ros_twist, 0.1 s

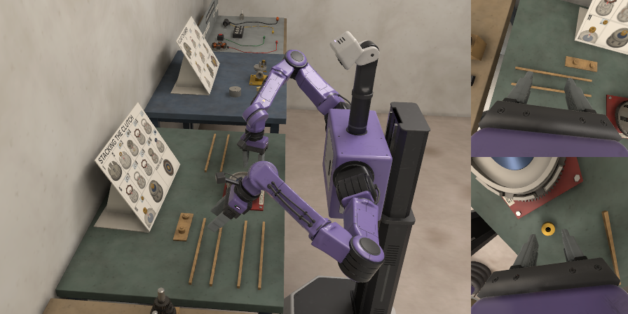R 392 -120 57, 1 0 -100, 95 -31 1, 48. L 481 337 155, 64 -1 -77, 0 -100 1, 64. Base. Camera 332 1481 1065, 7 -85 -52, -100 -8 1

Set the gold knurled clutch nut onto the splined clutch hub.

right_twist: {linear: {x: -0.016, y: 0.004, z: -0.001}, angular: {x: 0.00, y: 0.00, z: 0.00}}
right_gripper: {position: 0.048}
left_twist: {linear: {x: 0.000, y: 0.000, z: 0.000}, angular: {x: 0.00, y: 0.00, z: 0.00}}
left_gripper: {position: 0.064}
cmd_vel: {linear: {x: 0.000, y: 0.000}, angular: {z: 0.00}}
